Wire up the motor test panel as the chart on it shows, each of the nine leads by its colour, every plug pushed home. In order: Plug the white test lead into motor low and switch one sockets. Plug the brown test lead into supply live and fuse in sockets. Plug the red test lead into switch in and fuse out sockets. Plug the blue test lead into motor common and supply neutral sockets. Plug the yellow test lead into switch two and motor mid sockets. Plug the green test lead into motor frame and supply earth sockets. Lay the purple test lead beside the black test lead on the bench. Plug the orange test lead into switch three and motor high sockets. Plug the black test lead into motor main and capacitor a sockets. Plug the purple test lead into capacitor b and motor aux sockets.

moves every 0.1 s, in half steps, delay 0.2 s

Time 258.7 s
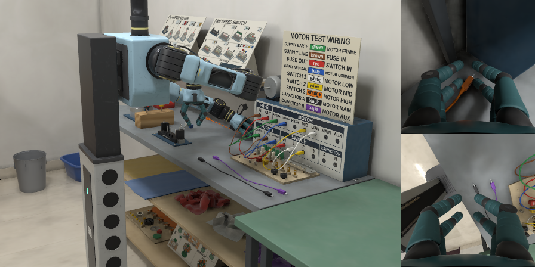C515 R494614715500600500600500509020t518482631i519518631m481518631r481482631e539567653 L567648789583550473469500405011t518512632i519485631m481484631r481516631e455590781

Lt500495500i500505500m500507500r500494500
Li500505500m500502499r500499500
Li500506500r500500499
Lt500493497i500509496m500513495r500488495
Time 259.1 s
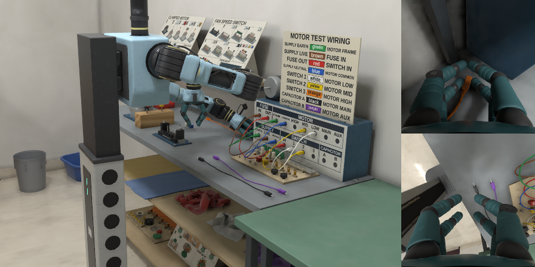C515 R494614715500600500600500509020t518482631i519518631m481518631r481482631e539567653 L567647789583550473469500405000t518506632i519491631m481486633r481513632e455589781

Lt500490495i500513493m500518493r500484493
Lt500496498i500504498m500509498r500493498
Li500503498r500494498
hold
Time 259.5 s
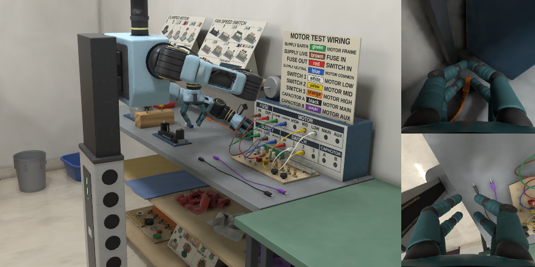C515 R494614715500600499600500509020t518482631i519518631m481518631r481482631e539567653 L567648789583550473469500405000t518504631i519493631m481487631r481511631e455590781

hold
hold
Lt500498499i500504498
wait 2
L499496496
L499490496
L499482496m500508497
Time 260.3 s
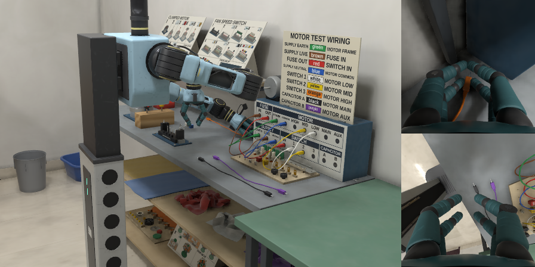C515 R494614715500600500600500509020t518482631i519518631m481518631r481482631e539567653 L567648789583550473469500405000t518505631i519492631m481487632r481512632e455590781

L499476496
L499478496i500503498
Lm500507497
hold
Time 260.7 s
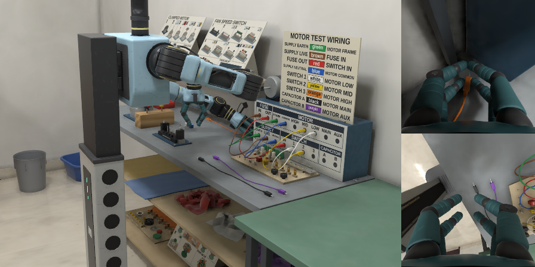C515 R494614715500600499600500509020t518482631i519518631m481518631r481482631e539567653 L567645789582550473469500405000t518505631i519492631m481487632r481512632e454589782

hold
hold
Lt500498499
L497498497
